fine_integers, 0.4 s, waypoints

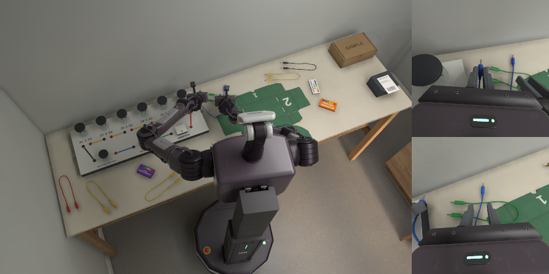R 651 -5 920, 76 -8 -64, -10 -99 0, 30. L 673 131 938, 71 -20 -67, -13 -98 15, 10. Base. Camera -454 238 2612, 45 -6 -89, -13 -99 0
65052,-526,92017,28021,-1429,13050,3043,67267,13094,93785,27057,-911,11689,1039,0,0,0

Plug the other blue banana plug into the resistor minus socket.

65062,-825,92023,28029,-1425,13046,3043,67288,12896,93769,27048,-906,11688,0,1,8,-3
